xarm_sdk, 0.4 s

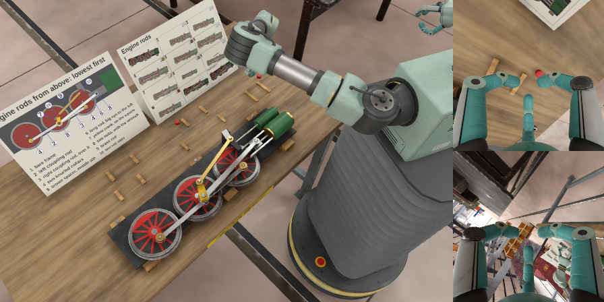R 469 -313 211, 74 35 -58, -53 84 -16, 34, tips 0 -25 133, 22 13 133, -21 12 133. L 549 299 64, 12 0 -99, 99 -5 12, 32, tips 0 24 133, 20 -12 133, -21 -12 132. Base. Camera -371 743 1071, 51 -18 -84, -33 -94 0
right.set_servo_cartesian([469.1, -312.7, 210.8, -164.5, 53.3, -135.3])
right.set_gripper_position(201)
right.move_thumb(0.0, -25.0, 132.5)
right.move_index(21.5, 12.5, 132.9)
right.move_middle(-21.2, 12.3, 132.9)
left.set_servo_cartesian([549.2, 298.7, 63.6, 173.1, -0.2, 87.1])
left.set_gripper_position(189)
left.move_thumb(0.0, 23.8, 132.8)
left.move_index(20.4, -11.8, 132.7)
left.move_middle(-20.7, -12.1, 132.5)
base.move(0.0, 0.0, 0.0)

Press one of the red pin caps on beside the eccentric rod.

right.set_servo_cartesian([468.5, -313.1, 211.0, -164.5, 53.3, -135.2])
right.set_gripper_position(204)
right.move_thumb(0.0, -24.4, 132.7)
right.move_index(21.4, 12.5, 132.9)
right.move_middle(-21.0, 12.8, 133.0)
left.set_servo_cartesian([570.9, 275.4, 39.8, 180.0, 0.0, 84.3])
left.set_gripper_position(192)
left.move_thumb(0.0, 24.6, 132.8)
left.move_index(20.6, -11.9, 132.8)
left.move_middle(-21.0, -12.3, 132.6)
base.move(-0.1, 0.0, 0.0)
